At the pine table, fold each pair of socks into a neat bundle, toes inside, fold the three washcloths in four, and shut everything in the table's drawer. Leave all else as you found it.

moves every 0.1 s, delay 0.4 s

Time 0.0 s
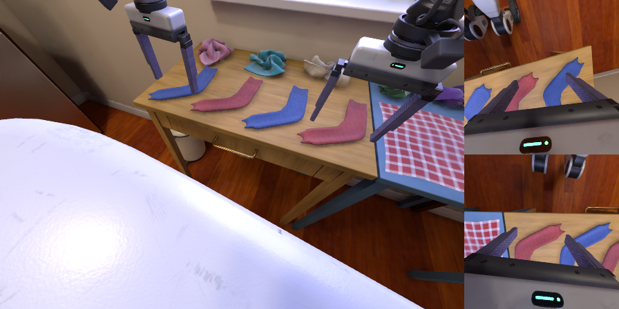C556 R567573318500600500413500550128e601517252 L457571362499600500413500550128e402495311 E530556

hold
R500497500 L500497500
R500491500e500491500 L500491500e500491500
R500483500e500482500 L500483500e500482500
R500477500e500478500 L500477500e500478500
R500474500e499477500 L500474500e500478499
R500477500e499479500 L500477500e500479500
R500480500e500480500 L500480500e500480500
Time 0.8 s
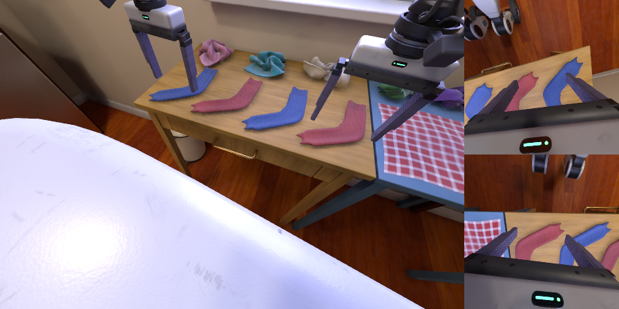C556 R567573318500600500413500550128e601518252 L457570362500600500413500550128e402496311 E530556

R500481500e500480500 L500481500e500480500
R500482500e500481500 L500483500e500480500
R500488500e501484500 L500488500e500483501
R500496500
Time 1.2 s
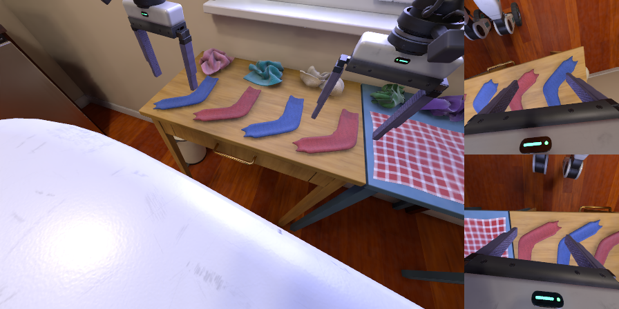C556 R567572318500600500413500550128e601517252 L457569362500600500413500550128e402495311 E530556

L500500500
hold
hold
hold
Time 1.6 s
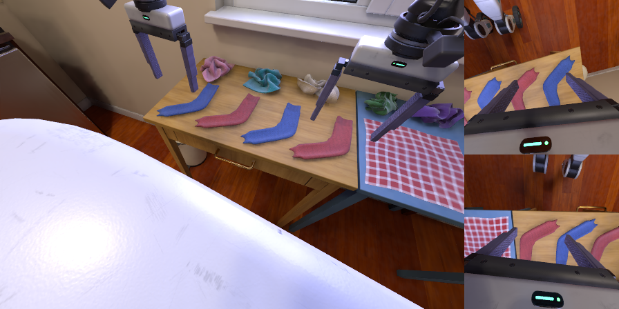C556 R567573318500600500413500550128e601517253 L457571362499600500413499550128e402495311 E530556

B500500501
B500500507
B500500518
B500500529
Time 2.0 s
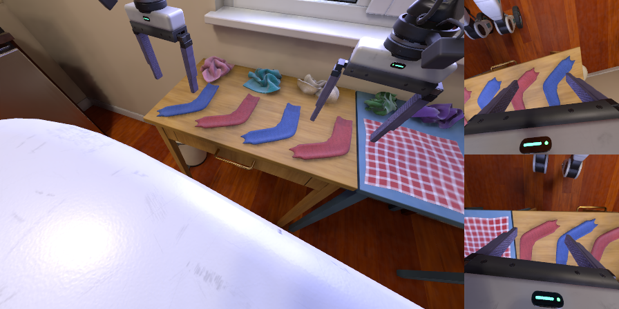C556 R567573318500600500413500550128e601517252 L457571362499600500413500550128e402495311 E530556

L499500500 B500500539
R499500501 L499500500 B500500549
B500500557
L498500500 B500500564
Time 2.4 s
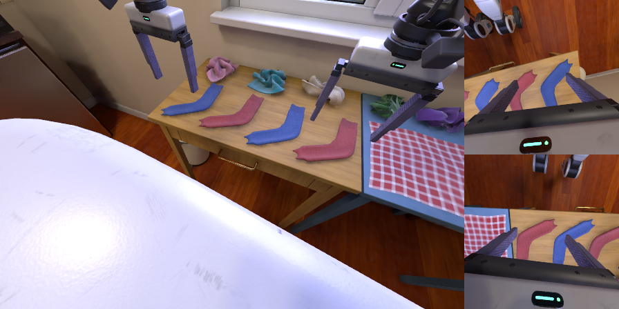C556 R567573318500600500413500550128e602517251 L457571362499600500413499550128e403495312 E530556

R499500500 B500500570
B500500574
L500500499 B500500576
B500500577
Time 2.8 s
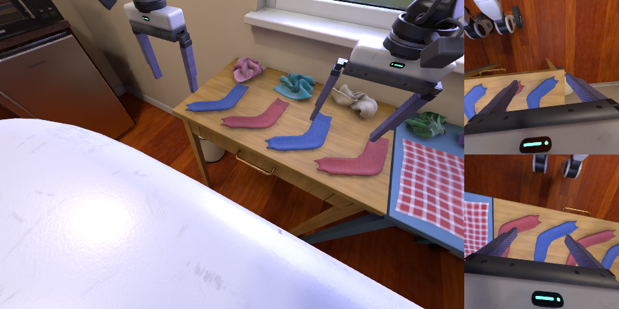C556 R566573318500600500413500550128e602517250 L457571362500600500413500550128e404495313 E530556

B500500577
B500500574
B500500570
B500500565
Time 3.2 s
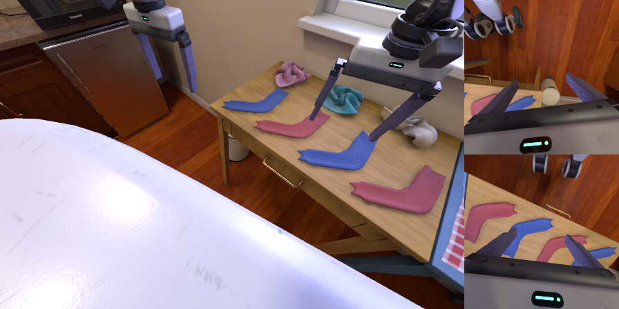C556 R566573318500600500413500550128e602516249 L456571361500600500413500550128e404495313 E530556

B500500558
B500500550
L501500500 B500500540
R501500499 B500500530
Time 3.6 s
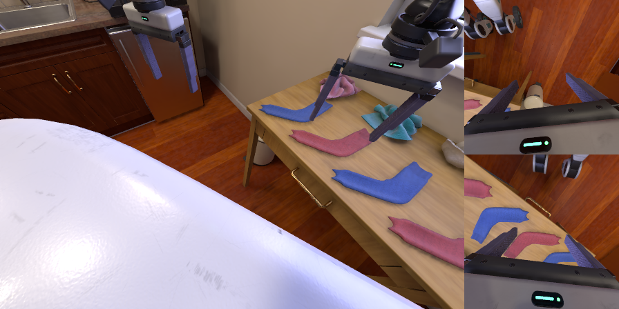C556 R566573318500600500413500550128e602517250 L457571361500600500413500550128e404495313 E530556

B500500520
L501500500 B500500509
R501500500 L501500501 B505500502
B517500499
